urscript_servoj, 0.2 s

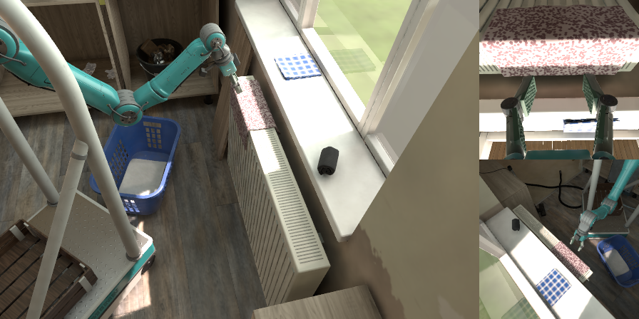R joints 35 34 95 -4 -106 7, 870 -421 916, 29 -28 -92, 69 72 0, 60. Camera -91 -977 1813, 56 30 -77, 53 -85 5
servoj([0.6185, 0.5926, 1.6615, -0.0625, -1.8439, 0.1146])
rq_move(96)

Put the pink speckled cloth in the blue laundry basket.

servoj([0.6187, 0.6434, 1.5943, -0.0649, -1.8527, 0.1406])
